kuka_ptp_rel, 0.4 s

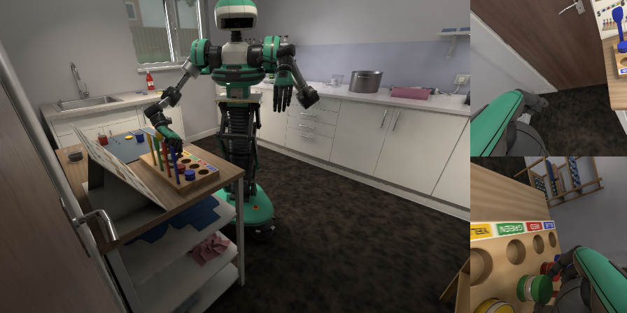R joints 36 30 -32 76 70 -60 -84, 585 -170 927, 45 -3 -89, 6 100 -1, 23, tips 15 21 124, 15 73 125, 7 45 63, -10 43 56, -22 42 51. L joints 19 40 0 132 39 -104 27, 419 267 1128, 0 0 -100, -100 0 0, 96, tips 15 12 123, 21 -106 124, 4 -106 125, -13 -107 122, -28 -104 102. Torso joints 376. Base. Camera 1315 304 1347, -86 -22 -46, -23 97 -3

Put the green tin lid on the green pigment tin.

R: PTP_REL {A1 -0.44, A2 -0.47, A3 -0.11, A4 -1.11, A5 0.06, A6 0.85, A7 -1.10}
R: GRIP(8.1)
